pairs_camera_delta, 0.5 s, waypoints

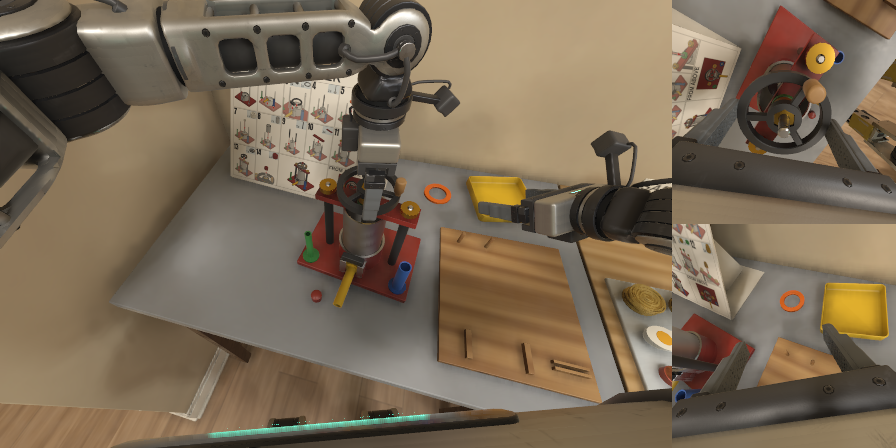R 305 -40 469, -23 -18 96, 95 -24 18, 90. L 52 -62 427, 0 59 81, -5 81 -59, 103. Base. Head -4 54. Camera 530, 0 -59 -81

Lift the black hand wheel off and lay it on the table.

R: position x=+0 y=+0 z=+0 | L: position x=-4 y=-32 z=-42 grip=-10 | base forward=+0 left=+0 turn_left=+0.0
